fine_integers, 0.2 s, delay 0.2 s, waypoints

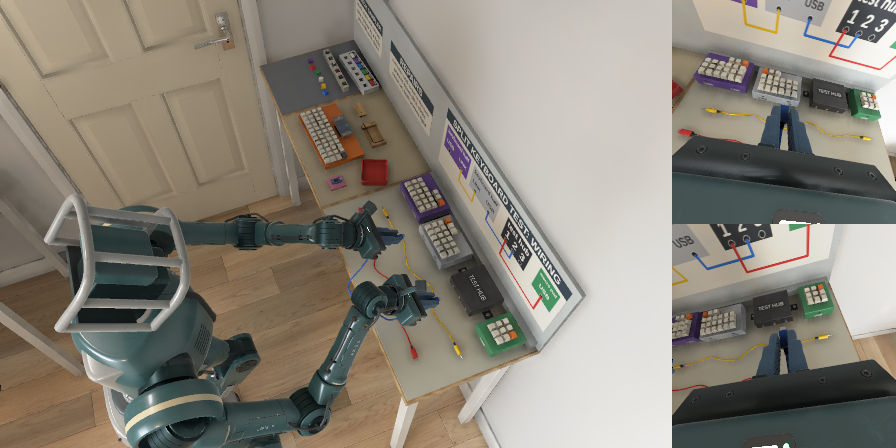R 650 -123 175, 77 -1 -64, 0 -100 0, 12. L 642 71 170, 82 0 -57, -1 -100 0, 12. Base. Camera 279 -576 1406, 16 51 -85, 93 -36 -3
64977,-12349,17487,28381,-35,13332,1169,64213,7121,17011,27826,-108,14551,1169,0,0,0

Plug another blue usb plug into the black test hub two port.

65942,-12047,16220,28381,-36,13331,42,65178,6760,15739,27824,-109,14551,0,-22,4,0
